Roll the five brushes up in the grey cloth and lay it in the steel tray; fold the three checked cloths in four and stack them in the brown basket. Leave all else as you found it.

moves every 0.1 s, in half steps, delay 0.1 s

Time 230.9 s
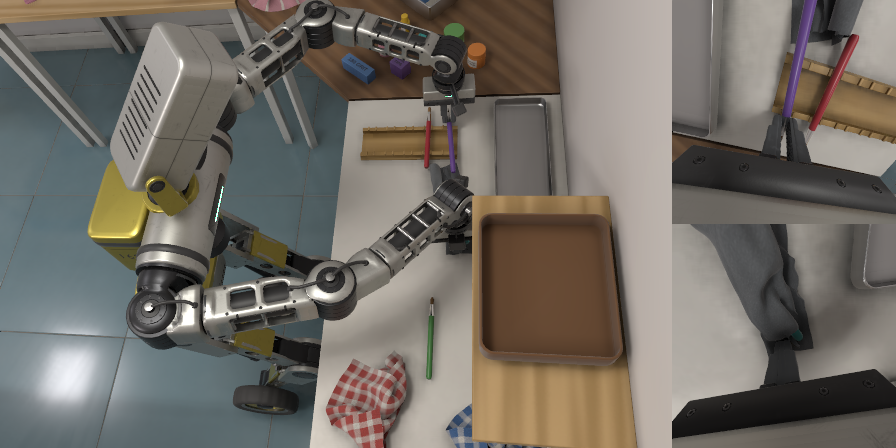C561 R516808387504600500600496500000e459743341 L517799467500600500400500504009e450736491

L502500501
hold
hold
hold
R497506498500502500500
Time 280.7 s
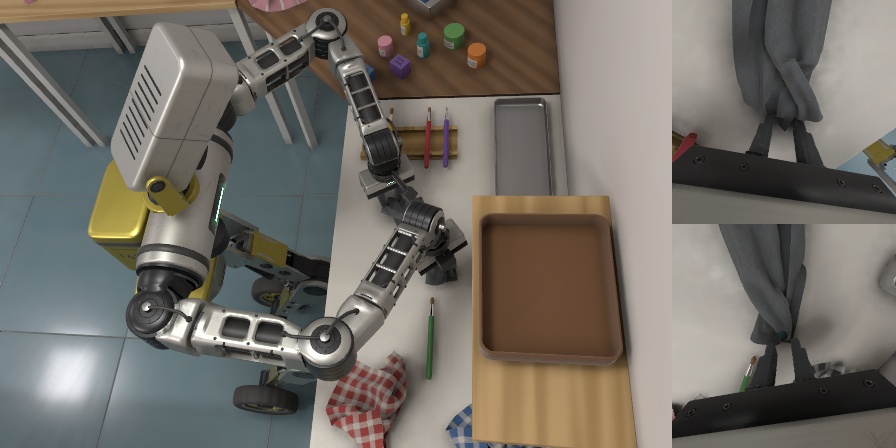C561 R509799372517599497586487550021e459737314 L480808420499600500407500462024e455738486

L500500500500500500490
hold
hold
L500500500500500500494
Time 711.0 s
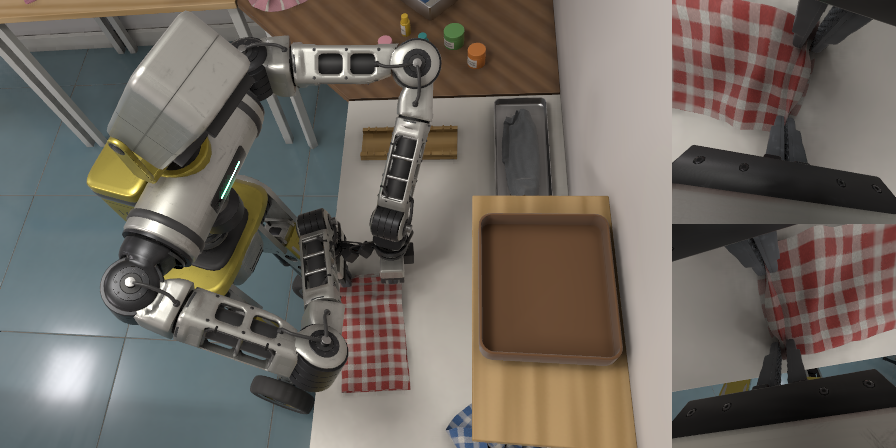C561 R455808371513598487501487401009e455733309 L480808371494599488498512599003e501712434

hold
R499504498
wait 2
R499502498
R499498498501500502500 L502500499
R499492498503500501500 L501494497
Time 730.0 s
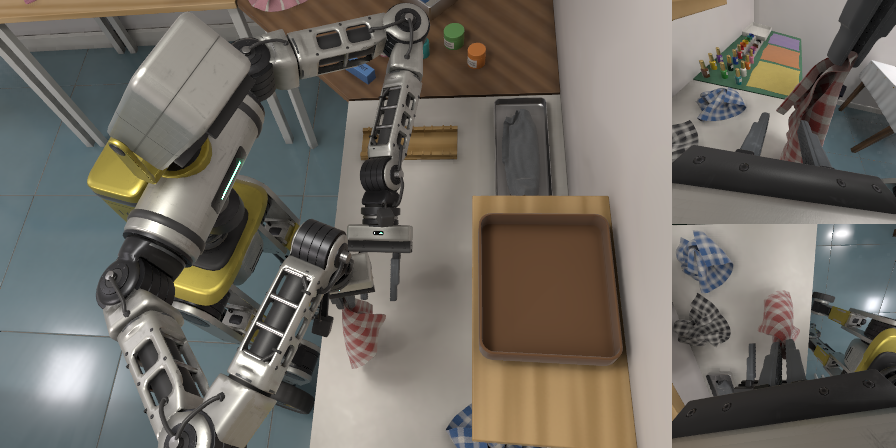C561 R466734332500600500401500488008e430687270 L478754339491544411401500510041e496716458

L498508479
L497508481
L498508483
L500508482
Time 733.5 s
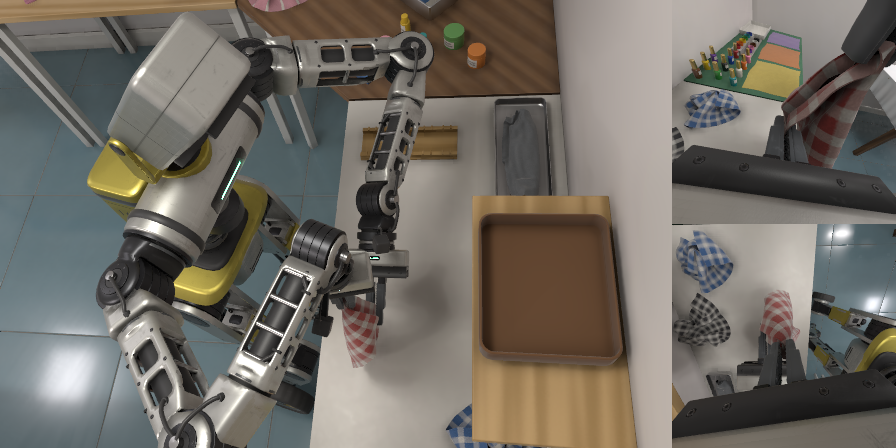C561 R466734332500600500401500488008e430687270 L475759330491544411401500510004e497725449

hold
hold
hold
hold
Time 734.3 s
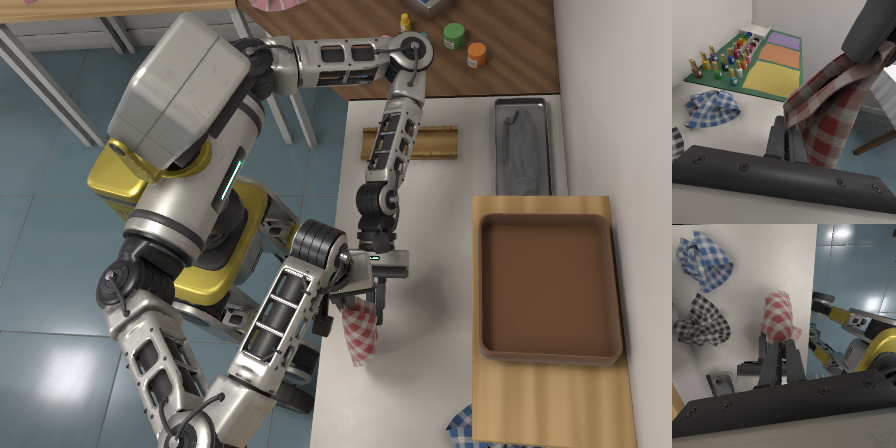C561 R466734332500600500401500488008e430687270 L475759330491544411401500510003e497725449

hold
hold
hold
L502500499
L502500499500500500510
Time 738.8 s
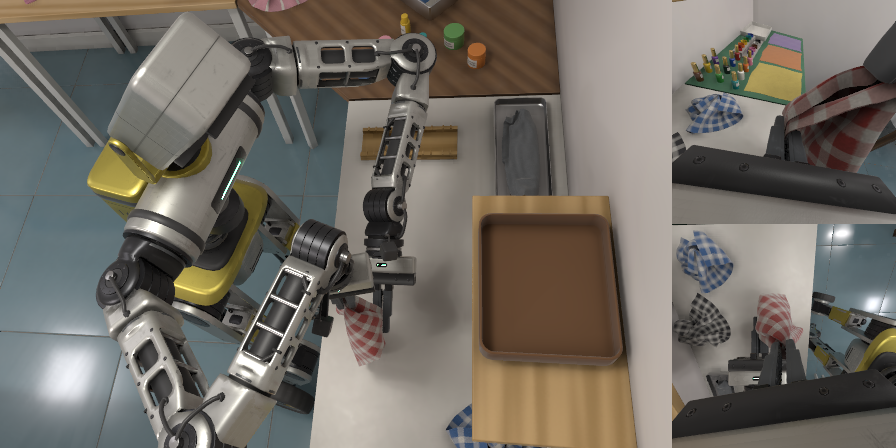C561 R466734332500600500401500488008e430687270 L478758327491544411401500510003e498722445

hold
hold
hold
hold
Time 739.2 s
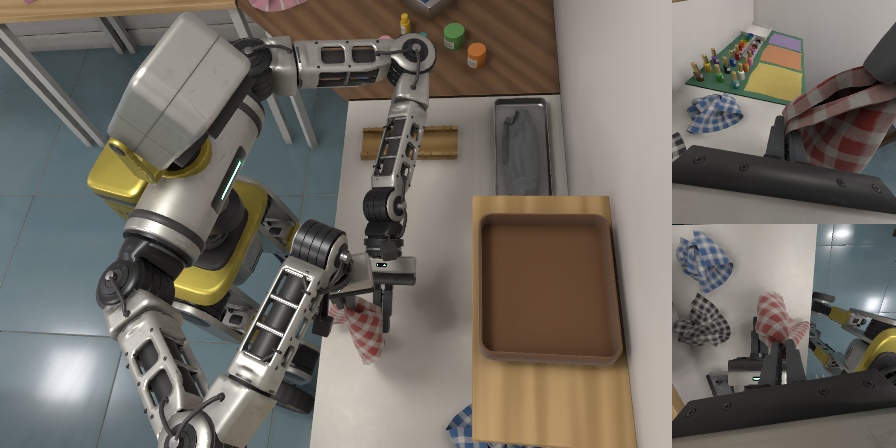C561 R466734332500600500401500488008e430687270 L478758327491544411401500510003e498722445

hold
hold
hold
hold
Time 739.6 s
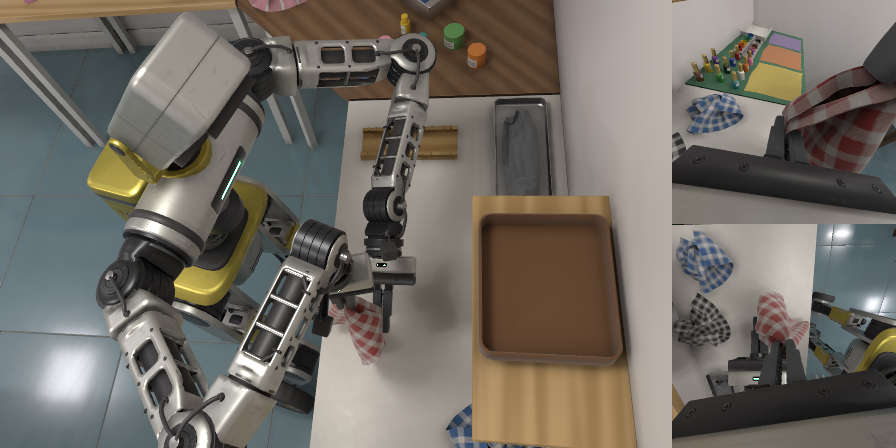C561 R466734332500600500401500488008e430687270 L478758327491544411401500510003e498722445

hold
hold
hold
hold
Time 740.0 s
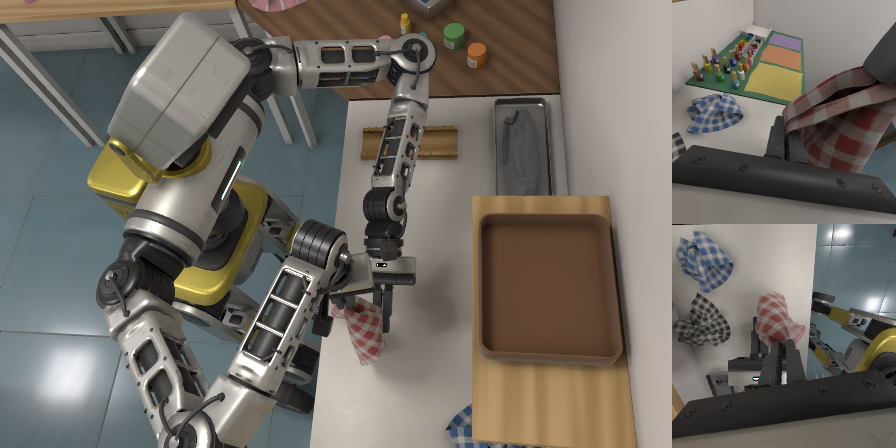C561 R466734332500600500401500488008e430687270 L478758327491544411401500510003e498722445

hold
hold
hold
hold
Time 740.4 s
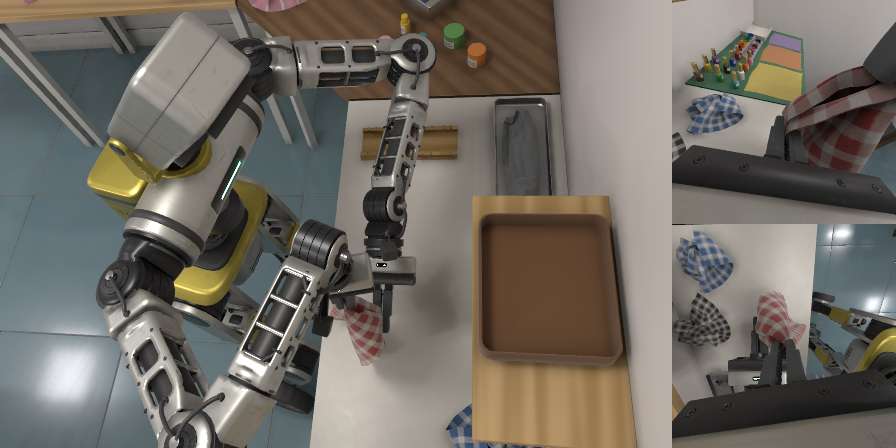C561 R466734332500600500401500488008e430687270 L478758327491544411401500510003e498722445

hold
hold
hold
hold
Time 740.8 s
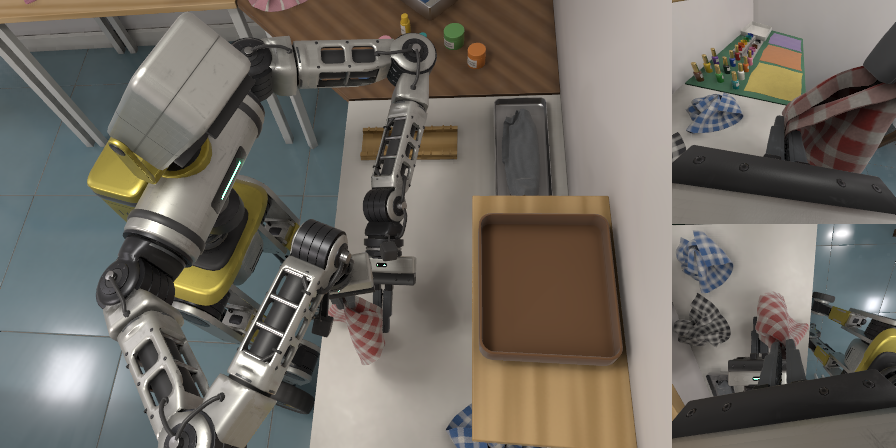C561 R466734332500600500401500488008e430687270 L478758327491544411401500510003e498722445

hold
hold
hold
hold
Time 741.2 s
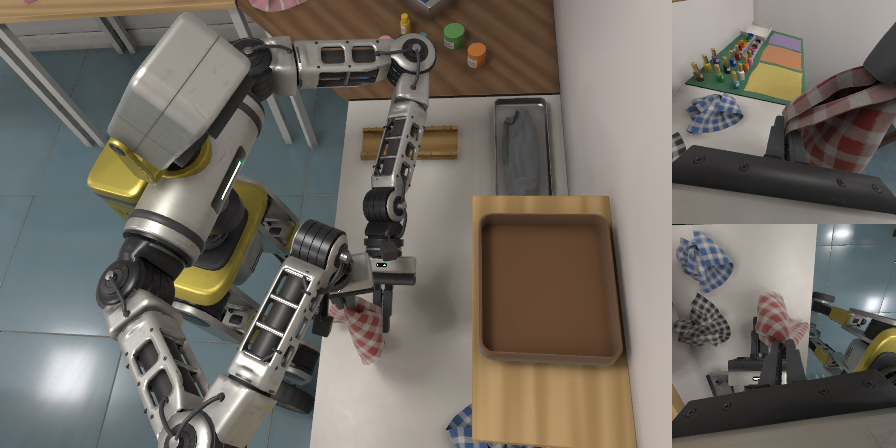C561 R466734332500600500401500488008e430687270 L478758327491544411401500510003e498722445

hold
hold
hold
hold
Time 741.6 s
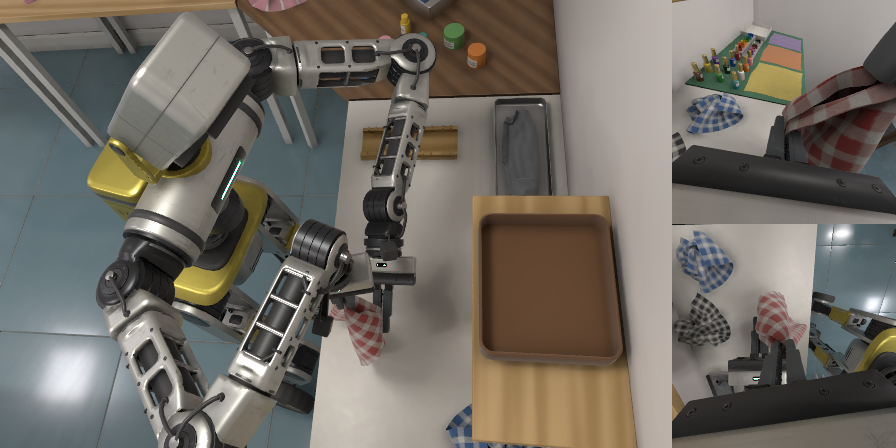C561 R466734332500600500401500488008e430687270 L478758327491544411401500510003e498722445

hold
hold
R500500500500496500500
R500498500500492500500 L501498502
R500498500500486500500 L502498504503500501500
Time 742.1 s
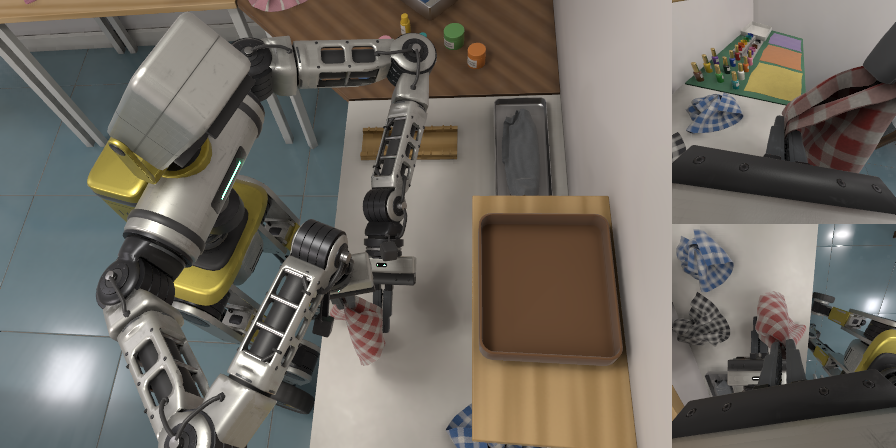C561 R466734332500600500401500486008e430687270 L478758327491544411401500510003e498722445

R500498500499482498500 L504496507504500500500
R502500499499474498500 L505494509506500499500
R504500498500468500500 L503494510506500499500
R504498498498466501500 L503494510504500500500
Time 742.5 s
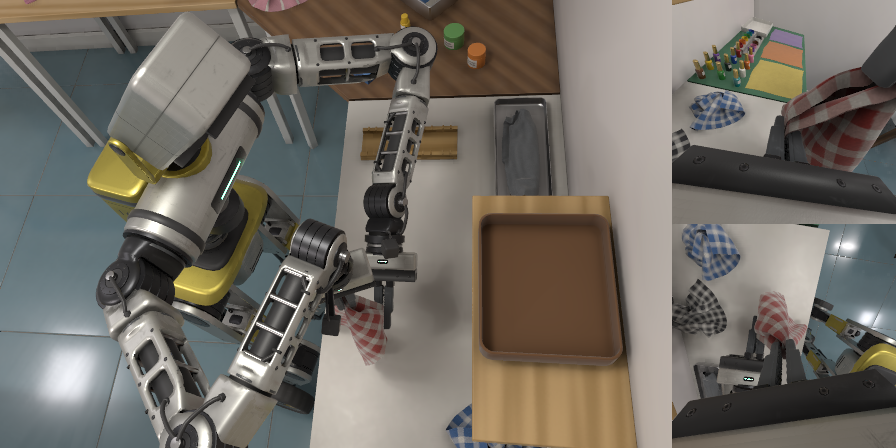C561 R467734332501600500406501467008e430688270 L479757329491548412400500510003e499718446

R504498498497466499500e501496502 L505492509504500500500
R504500498499466498500 L506492511506500499500
R504500498499464498500 L504492512506500499500
R504500498499464498500 L503492510506500499500
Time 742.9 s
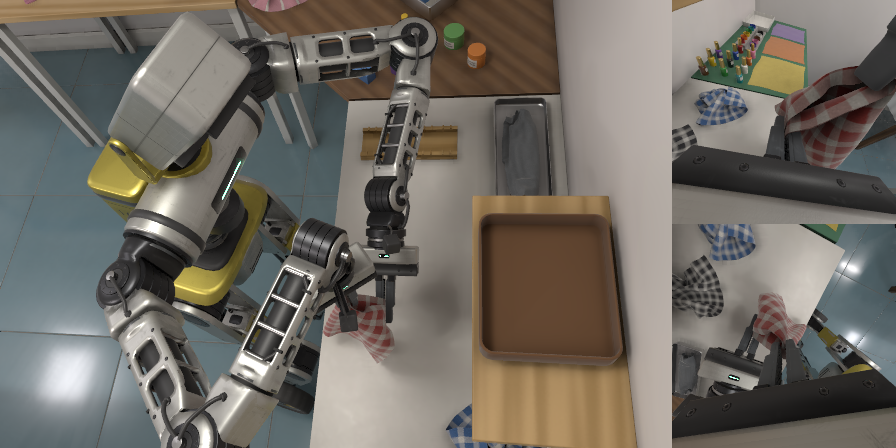C561 R467734332501600499416501446008e431688270 L480756331492551414400500510003e500714447

R502500499498464501500 L504492512507500501500
R502498499498466501500 L506492511507500501500
R504498498499466498500 L506494511506500499500e502468504
R504500498499464498500 L504494512506500499500
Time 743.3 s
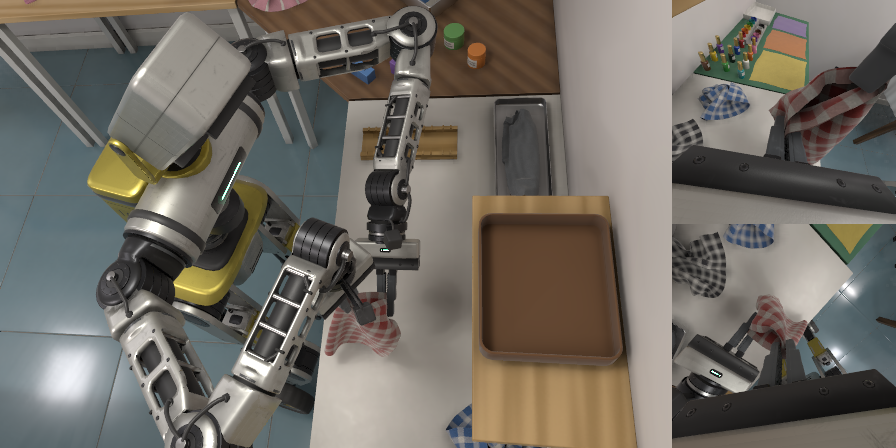C561 R468733331502600498433500426008e431689270 L481754333492555417400500510003e500708447

R504500498499464498500 L503492510506500499500
R504498498500464500500 L503492510508500498500
R504498498500466500500 L504492512509500500500
R504500498499466498500 L504490512509500500500
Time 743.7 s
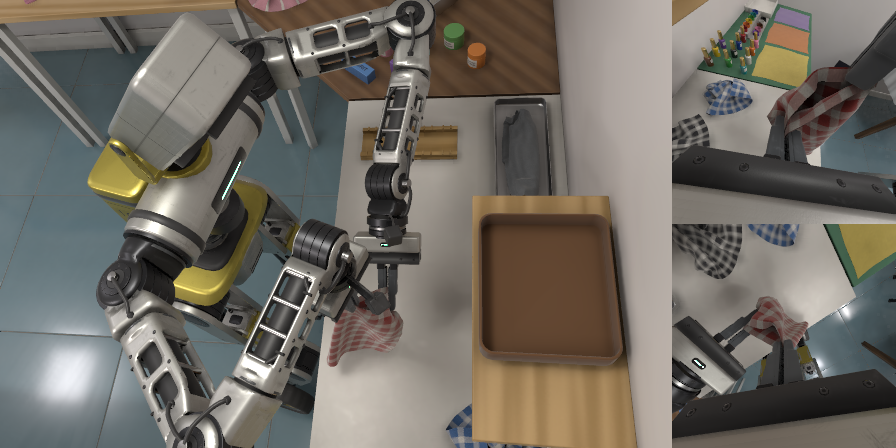C561 R469733331503600499456500410003e431690270 L482752335492559420400500509003e500702448

R505500497499464498500 L501490511511500499500
R505500497500464500500 L501490511511500499500
R505500497500464500500e496498497 L501490511511500499500
R506498499499464498500 L501490511512500498500
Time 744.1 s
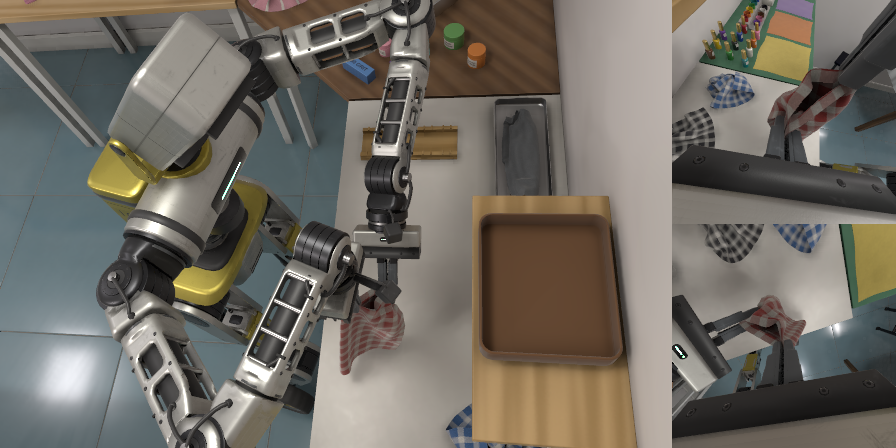C561 R470733330504600500482500402003e431692270 L482750338493565425400500509003e500696448

R505498497499464498500 L501490511513500500500e495466491
R505500497500466500500 L501490511512500501500
R505500497500466500500 L501490511511500499500
R505500497499464498500 L502488512511502499500
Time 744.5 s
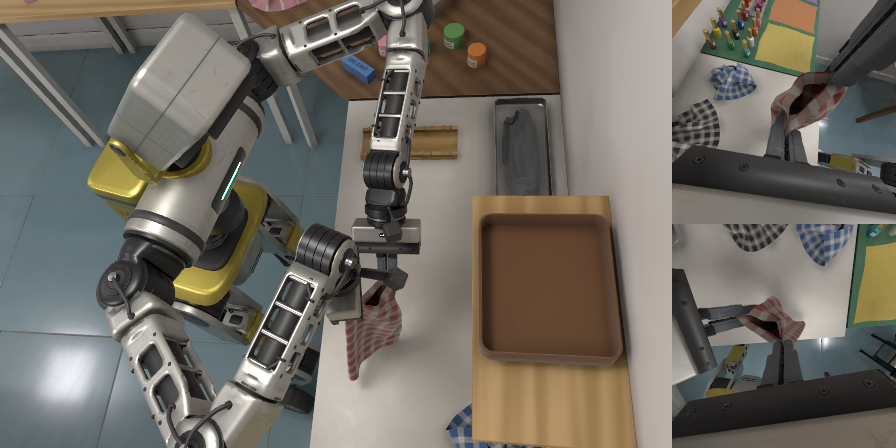C561 R471733330505600501512500401003e431692269 L482748340494573432400500509003e499688446

R505500497499464498500 L502488512511500499500
R505500497500464500500 L502488512512500498500
R505498497500464500500 L502490512512500498500
R505498497499464498500 L502488512513500500500
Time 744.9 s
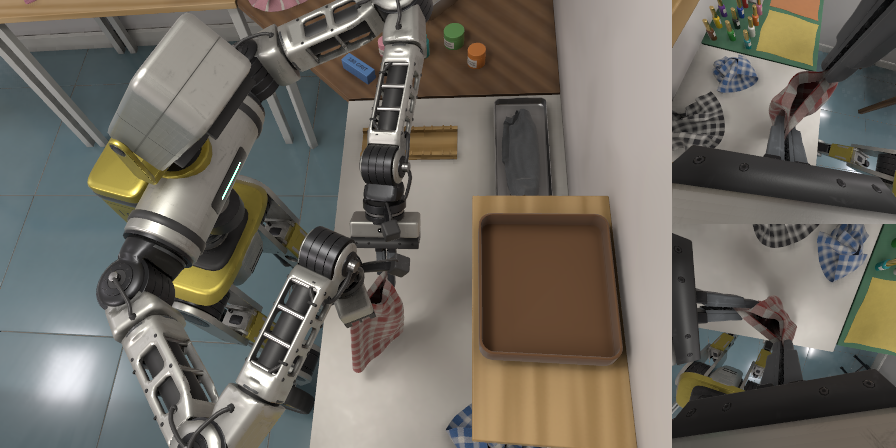C561 R473733330506600502535500406003e431694269 L483745343494578438400500510003e498685446

R505500497499464498500 L501488511513500500500
R507500496500466500500 L501486511513500500500
R506500494502466499500 L501484511515500499500
R507500496502464499500 L501482511517500498500
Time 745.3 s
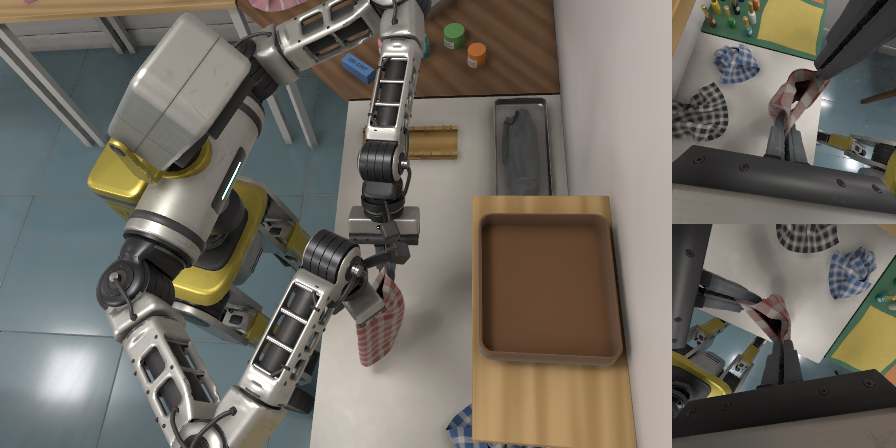C561 R474732329506600505559500419003e431695269 L483743345494584446400500510003e497682444

R507502496500464500500 L500482509517500498500e492474481
R507502496500464500500 L500482509517500498500e491472482
R507500496500464500500 L499482512520500499500
R508500494500464500500 L501480511520500499500
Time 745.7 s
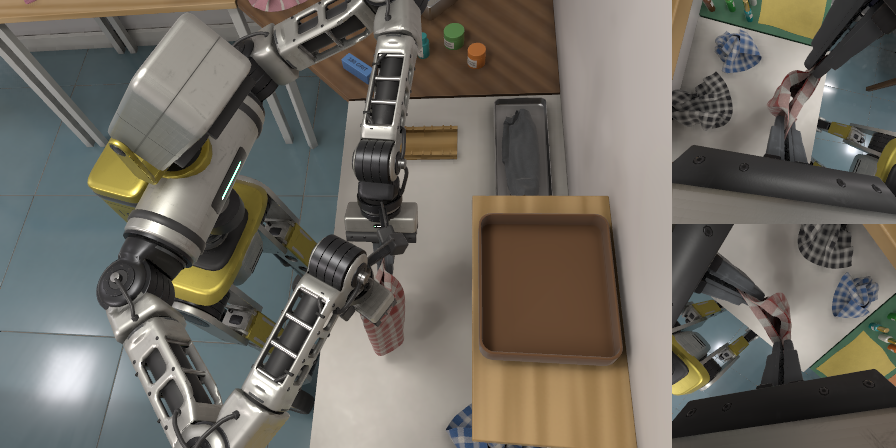C561 R476732329505600508579501438003e431697269 L482739347496591458400500510003e495676440

R508502494500464500500 L500478509517500498500
R506504494500466500500e500500500 L501480511517500498500
R506502494500466500500 L501480511520500499500
R508502494500466500500 L501478511517498498500
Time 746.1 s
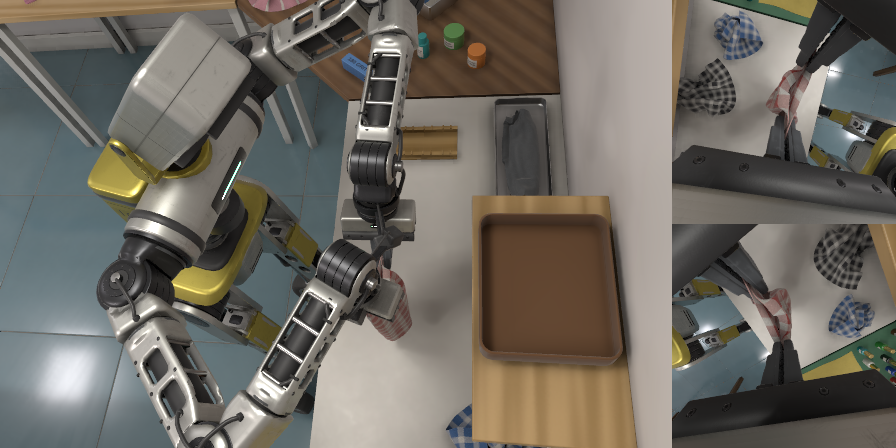C561 R478732329504599511592501461003e432698269 L482735349497596471401500510003e494672436

R505504493500468500500 L501480511517498498500
R503504494499472498500 L501482511515500499500
R503504492497478499500 L500484509511500499500
R503504492496484502500 L502488508506500499500
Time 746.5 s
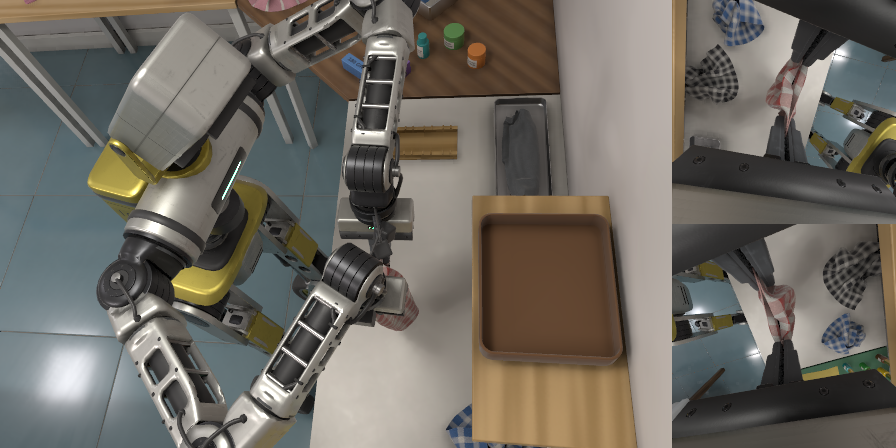C561 R479732328503599513599499484003e432699269 L482732350498599483400500510003e492669431

R501506493496490502500 L504490507504500500500
hold
hold
hold
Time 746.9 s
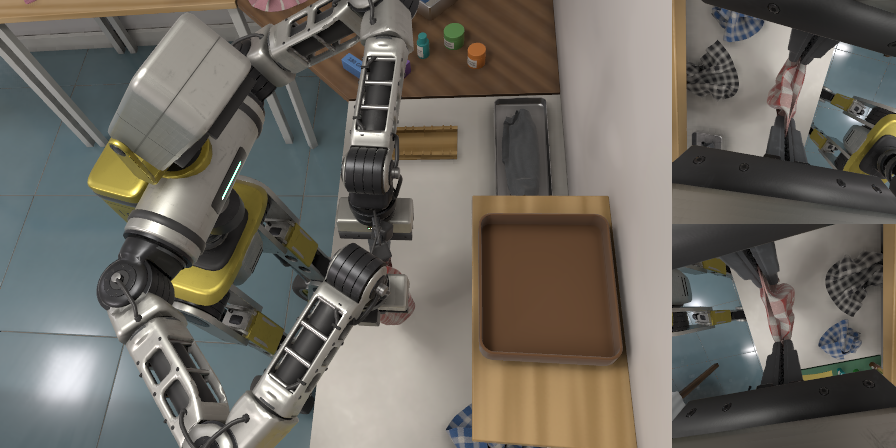C561 R480732329502599514600500491003e433699270 L482731350498599486401499510003e491668429

R500506491
hold
hold
hold
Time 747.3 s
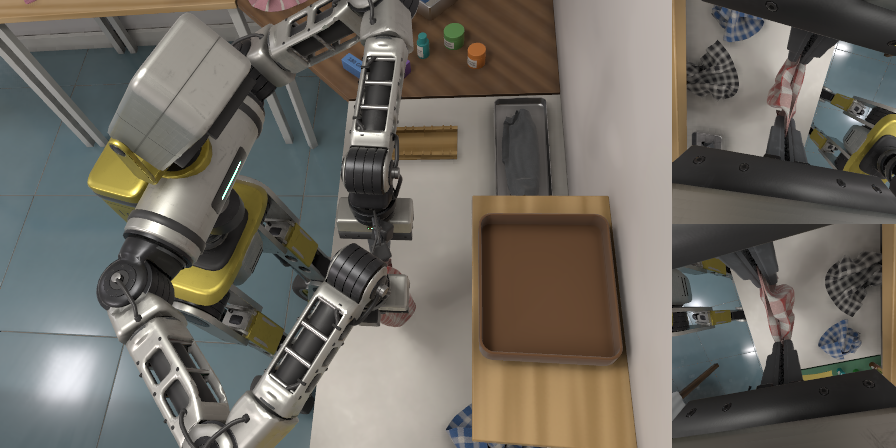C561 R480732328502599514600500490003e433699270 L482731350498599486401499510003e491668429

hold
hold
hold
hold
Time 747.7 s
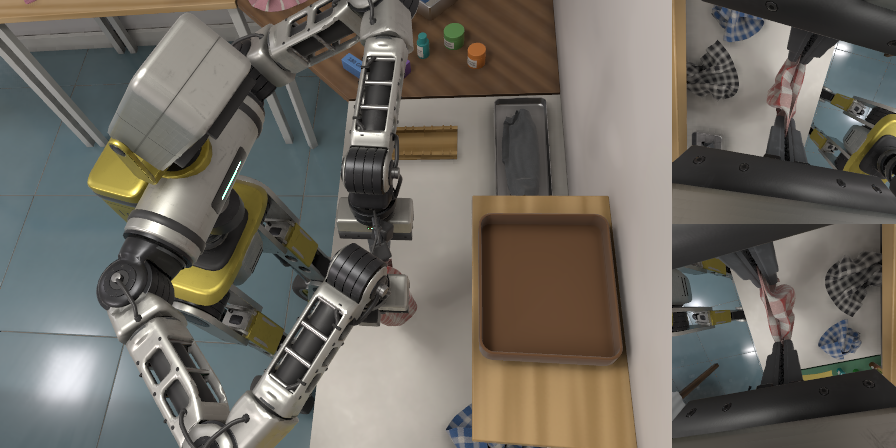C561 R480732328502599514600500490003e433699270 L482731350498599486401499510003e491668429

hold
hold
hold
hold
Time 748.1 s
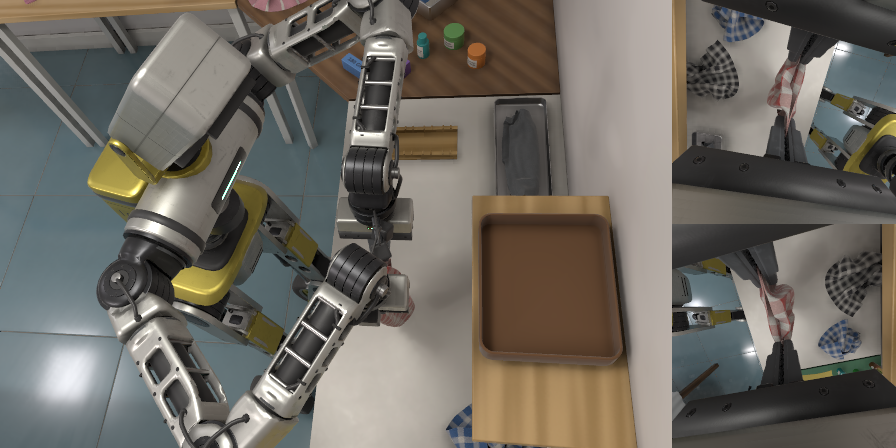C561 R480732328502599514600500490003e433699270 L482731350498599486401499510003e491668429

hold
hold
hold
hold
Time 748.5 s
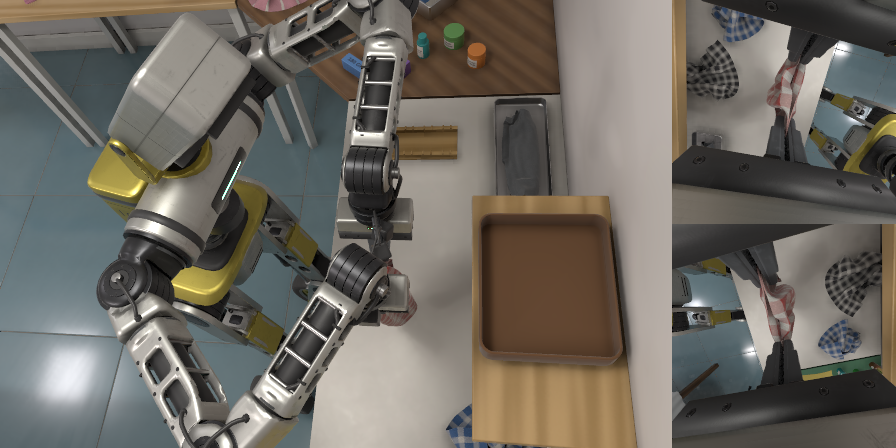C561 R480732329502599514600500490003e433699270 L482731350498599486401499510003e491668429

hold
hold
hold
hold
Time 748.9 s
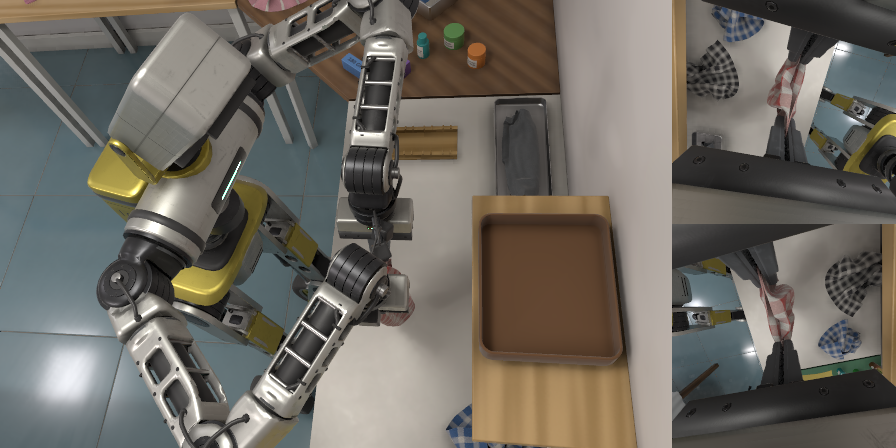C561 R480732329502599514600500490003e433699270 L482731350498599486401499510003e491668429

hold
hold
hold
hold
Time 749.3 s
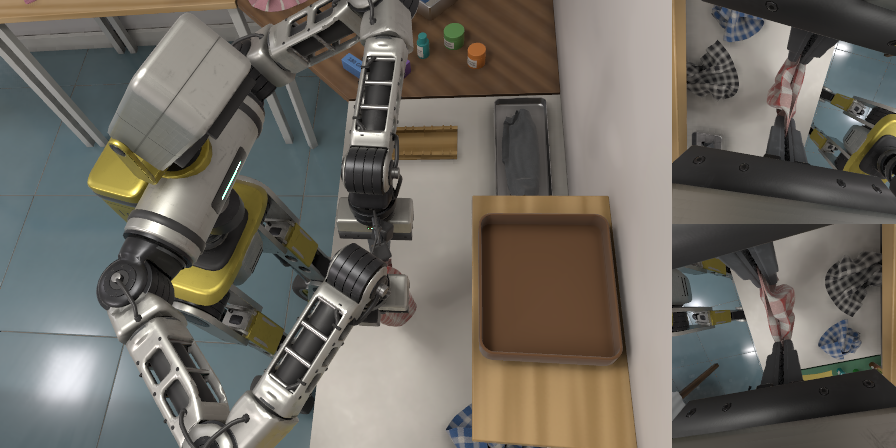C561 R480732329502599514600500490003e433699270 L482731350498599486401499510003e491668429

hold
hold
hold
L502496504499498498500
R499506494496502502500
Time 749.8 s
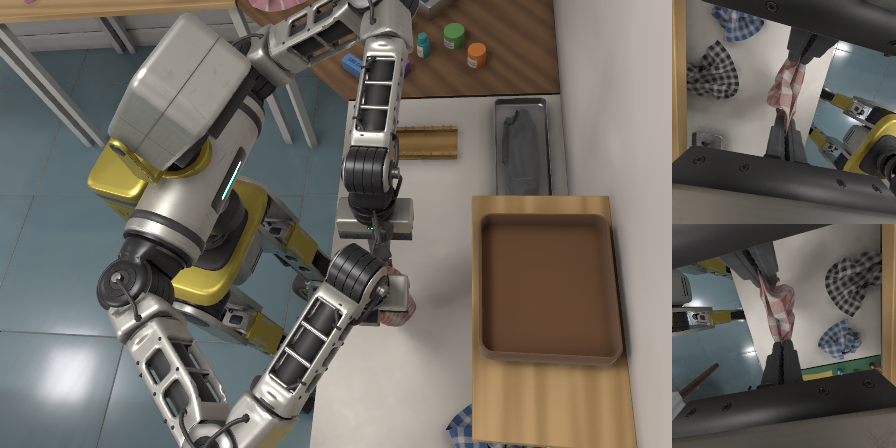C561 R480732329502599514600500490003e433699270 L482731350498599486401499510003e491668429

R499506494498502501500 L504498503
L504500503
R497506495498500501500 L503500501497500499500
R498504496
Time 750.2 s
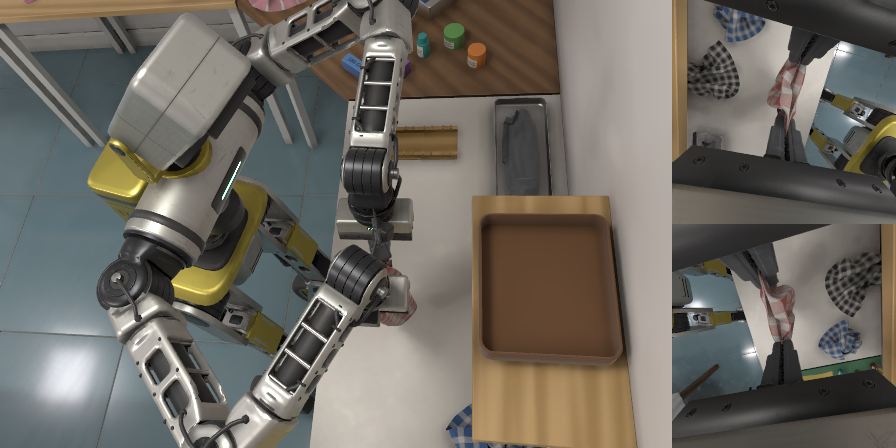C561 R480732328502599515600500490003e433699270 L482731350499599486400500509003e491668429

L503498501
hold
hold
hold
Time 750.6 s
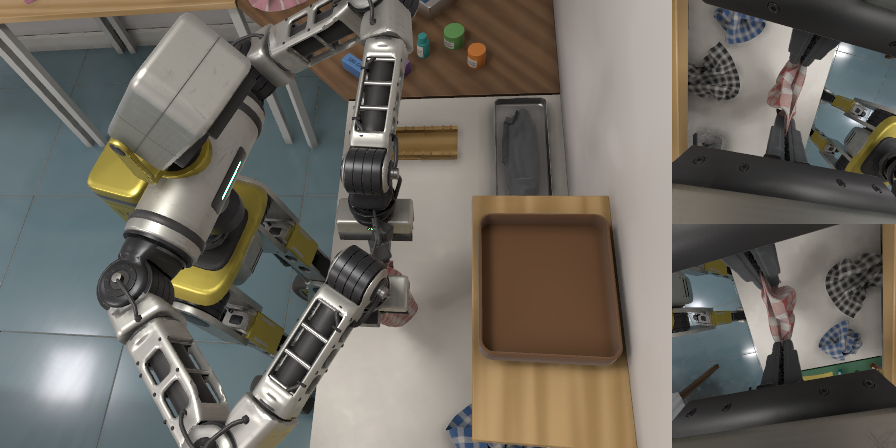C561 R480732329502599515600500491003e433700270 L482731350499599485400500510003e491668429

hold
hold
hold
hold
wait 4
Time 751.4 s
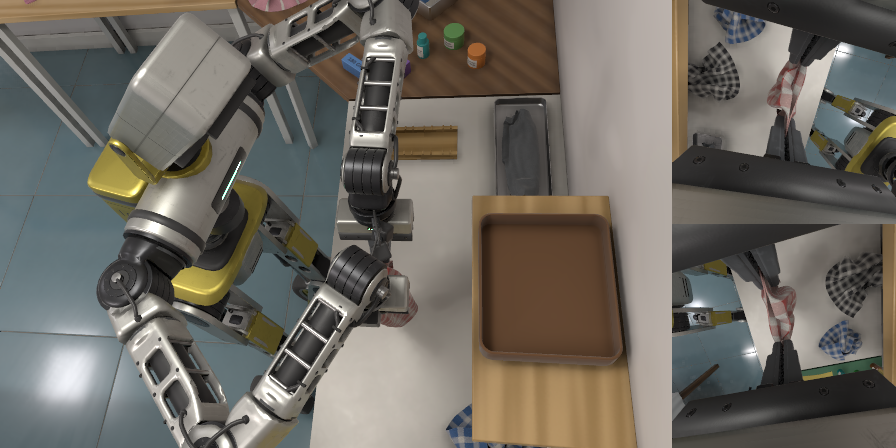C561 R480732329502599515600500491003e433700270 L482731350499599485400500510003e491668429

hold
R501498497 L503494501499498498500
R503492496 L504488503
R503482496499502498500 L505478502498500496500
R505474497498502496500 L509470500497500495500e490482507
R508464498497502495500 L511460499497500495500
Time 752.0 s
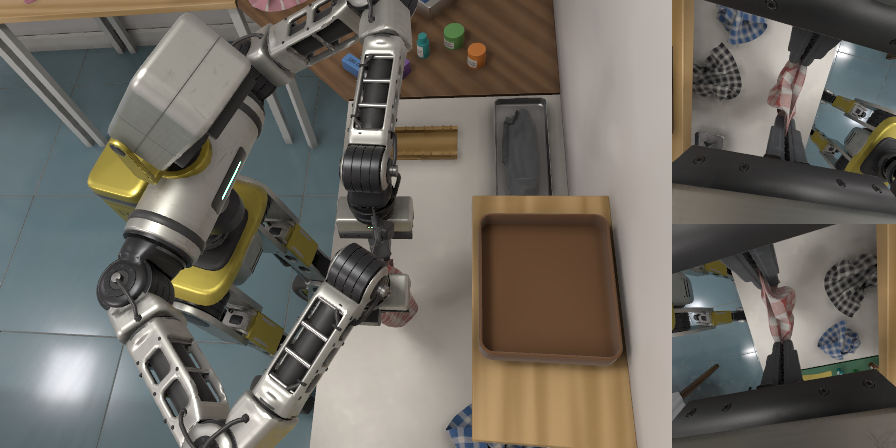C561 R480729329502599515600499490003e433699270 L482729350500599485400502509003e491667429

R510456497498500492500 L511454499498500492500
R512450498498500492500 L512448498498500492500
R512448498499500494500e502466508 L512448498498500492500
R511448499499500494500e497458506 L512446498498500492500
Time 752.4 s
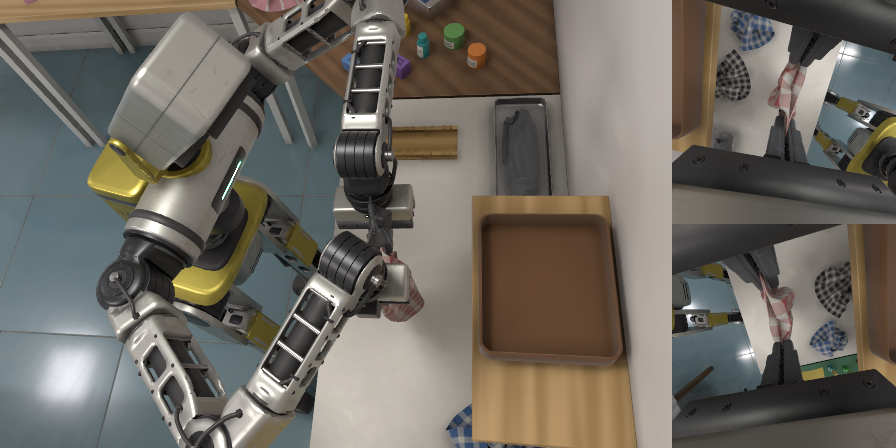C561 R483720328508599515599494490003e434694271 L484720349505599484401507509003e488663430

R511448499500502491500e491456505 L512448498497500490500
R513446500500502491500e495462507 L512448498497500490500
R513446500500500491500 L512448498498498492500
R515446499499500489500 L514448497497500490500
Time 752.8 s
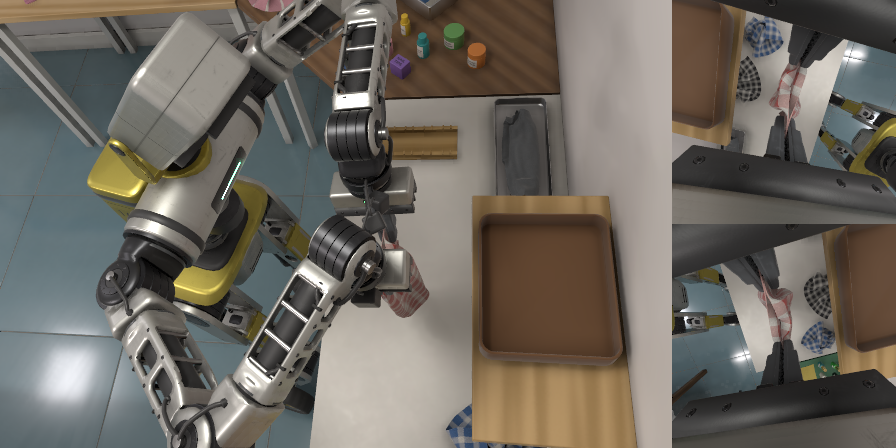C561 R486707328514598515599487490003e433684273 L487707349512598482401514509003e485658430

R515448499498502488500e494464510 L514450497498500488500e480478501
R518448500497500486500e487458509 L517448498497500486500e478474500
R520446499498500483500e489462510 L520448499498500483500
R521448498499500480500 L521448498498500479500
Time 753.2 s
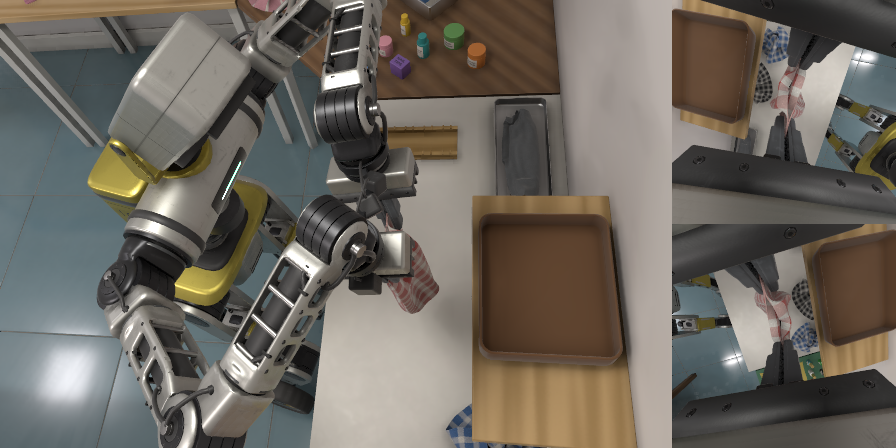C561 R489697328522597514597479490003e432678275 L490697348519596481403521509003e481654430

R523448497498500479500 L523446497497500477500
R524448499497500477500 L521446498497500477500
R524448499497500477500 L524446499498500479500
R524448499498500479500 L524446499498500479500
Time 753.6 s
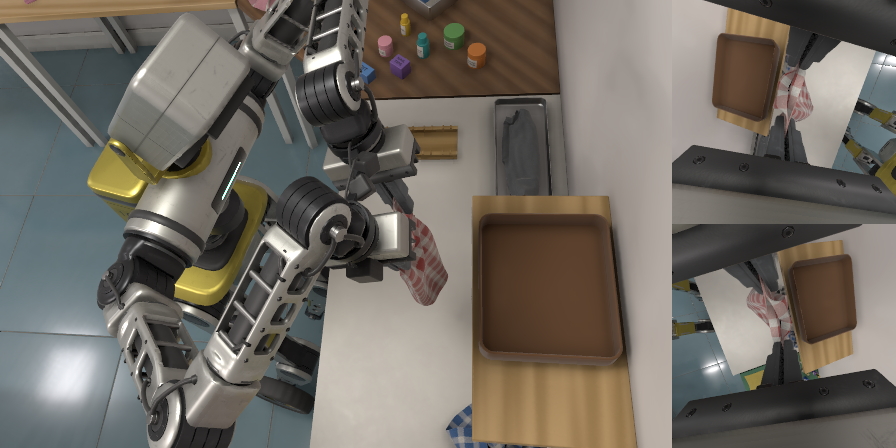C561 R494685328537592513593464491003e431673277 L495686348535591479407537508003e477650430

R524446499498500479500 L524446499497500477500e475480500
R523448497497500477500 L521448498497500477500e475480500
R521450498498500479500 L520450499498500479500e480484497
R519458497498500483500 L518458500500500482500e485488497
